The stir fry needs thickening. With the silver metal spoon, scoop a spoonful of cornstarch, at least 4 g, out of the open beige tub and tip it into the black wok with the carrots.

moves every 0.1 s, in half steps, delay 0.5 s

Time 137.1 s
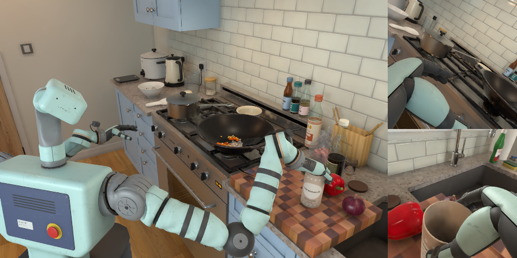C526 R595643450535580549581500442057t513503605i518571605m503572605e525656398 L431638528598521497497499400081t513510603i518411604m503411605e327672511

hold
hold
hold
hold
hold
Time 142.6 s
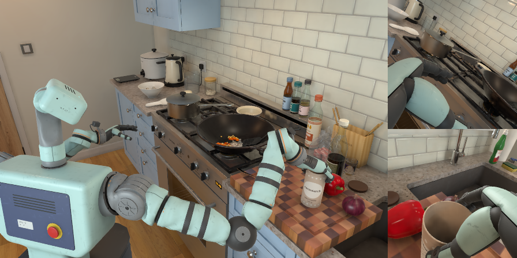C526 R596643452532584544581500442059t513501605i518572605m503573605e526653400 L431638528598521497497499400081t513510603i518411604m503411605e327672511

Ri500510500m500513500
Ri500507499
hold
hold
hold
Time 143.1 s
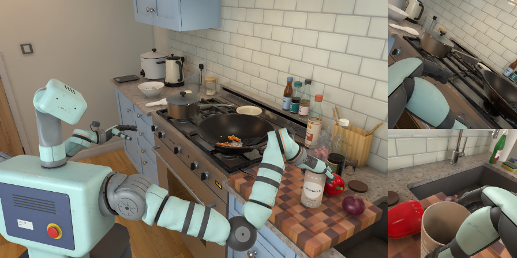C526 R596643452532584544581500442071t513495605i518579605m503579605e526653400 L431638528598521497497499400081t513510603i518411604m503411605e327672511

hold
hold
hold
hold
hold
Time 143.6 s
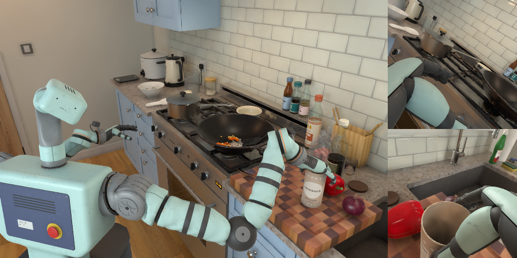C526 R596643452532584544581500442081t512490603i518589604m503590605e526653400 L431638528598521497497499400081t513510603i518411604m503411605e327672511

hold
hold
R494484494
R485462482
R478440472
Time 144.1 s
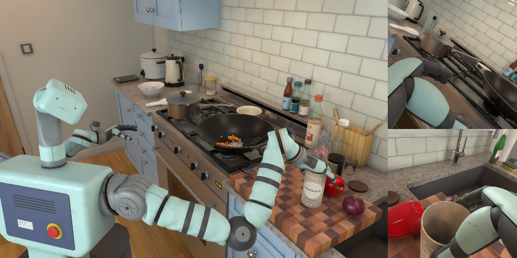C526 R596643452532584544581500442081t512490603i518589604m503590605e526653400 L431638528598521497497499400081t513510603i518411604m503411605e327672511

R476426469
R476416469
R474410469
R475408467
R475406467e504420476
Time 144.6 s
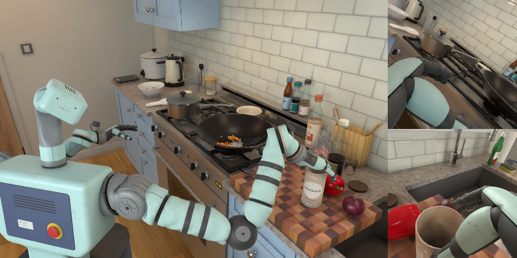C526 R594638449532584544581500442081t512490603i518589604m503590605e527652400 L431638528598521497497499400081t513510603i518411604m503411605e327672511

R479422474e499426470
R487458487e498462487
R495488496
hold
hold
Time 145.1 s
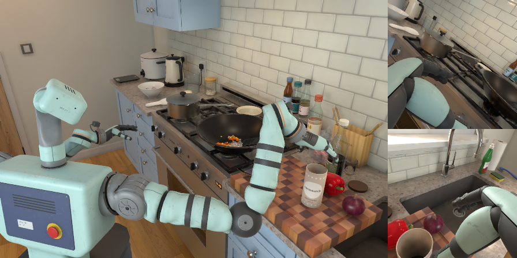C526 R588615441532584545581500442081t512490603i518589604m503590605e529640400 L431638528598521497497499400081t513510603i518411604m503411605e327672511

hold
hold
R495496496
R495496496
hold
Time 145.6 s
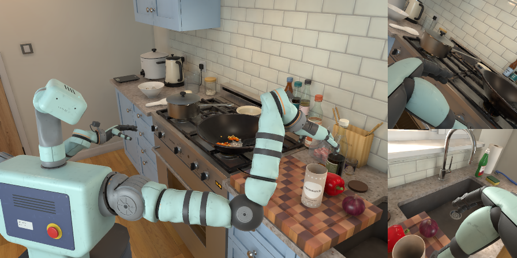C526 R587608439532584544581500442081t512490603i518589604m503590605e528631396 L431638528598521497497499400081t513510603i518411604m503411605e327672511

hold
hold
hold
hold
hold
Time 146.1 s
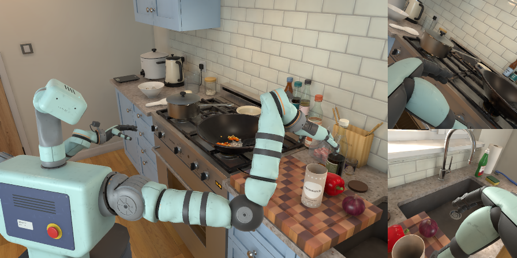C526 R586608438532584544581500442081t512490603i518589604m503590605e528631395 L431638528598521497497499400081t513510603i518411604m503411605e327672511

hold
hold
hold
hold
hold
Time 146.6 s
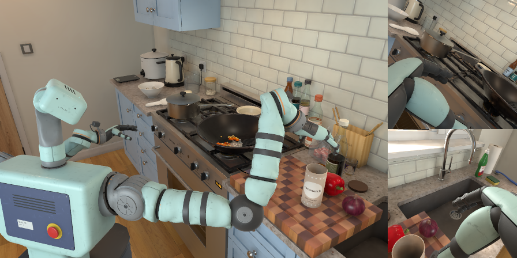C526 R586608438532584544581500442081t512490603i518589604m503590605e528631395 L431638528598521497497499400081t513510603i518411604m503411605e327672511

hold
hold
hold
hold
hold
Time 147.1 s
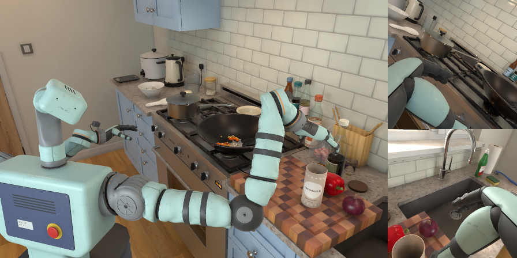C526 R586608439532584544581500442081t512490603i518589604m503590605e528631395 L431638528598521497497499400081t513510603i518411604m503411605e327672511

hold
hold
hold
hold
hold
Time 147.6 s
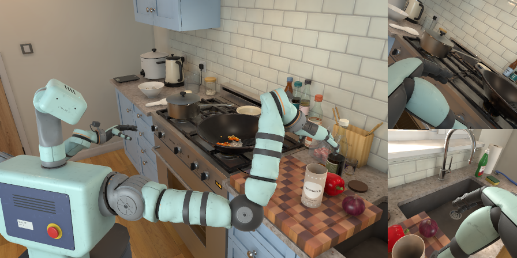C526 R586608439532584544581500442081t512490603i518589604m503590605e528631395 L431638528598521497497499400081t513510603i518411604m503411605e327672511

hold
hold
hold
hold
hold
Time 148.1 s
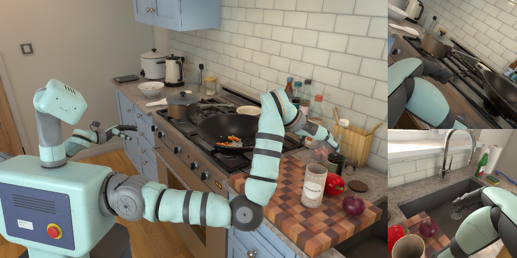C526 R586608439532584544581500442081t512490603i518589604m503590605e528631395 L431638528598521497497499400081t513510603i518411604m503411605e327672511

hold
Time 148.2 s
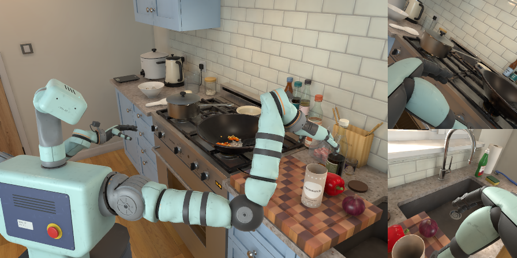C526 R586608439532584544581500442081t512490603i518589604m503590605e528631395 L431638528598521497497499400081t513510603i518411604m503411605e327672511

hold
hold
hold
hold
hold
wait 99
done
